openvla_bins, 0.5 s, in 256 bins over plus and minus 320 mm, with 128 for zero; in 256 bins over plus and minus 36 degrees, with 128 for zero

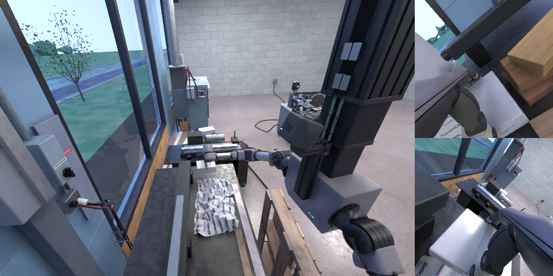R -16 222 1490, 5 91 42, -14 -41 90, 96, tips 15 -13 122, 26 105 124, 5 105 126, -16 104 123, -39 98 105. L 161 874 425, 10 87 49, 99 -13 2, 96, tips 15 6 123, 28 -123 113, 5 -123 116, -18 -123 110, -41 -108 99. Base. Camera 1922, -4 -87 -48

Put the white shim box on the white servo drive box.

128 128 128 128 128 128 234 128 128 128 128 128 128 128 128 128 128 128 128 128 127 128 128 126 127 128 128 128 255 128 127 128 128 128 128 128 128 128 128 129 129 128 128 128 128 128 128
